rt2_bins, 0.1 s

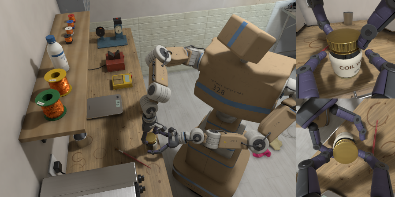R 497 -237 92, -1 0 -100, 100 -4 -1, 47, tips 0 -32 145, 0 32 146. L 497 -239 42, 53 -81 -25, -83 -55 0, 87, tips 0 52 146, 0 -52 147. Camera 983 125 978, -56 -42 -71, -57 82 -3

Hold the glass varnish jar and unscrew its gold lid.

0 128 128 128 128 128 128 189 128 128 128 128 128 128 128 128 128 128 128 128 78 128 128 128 128 128 128
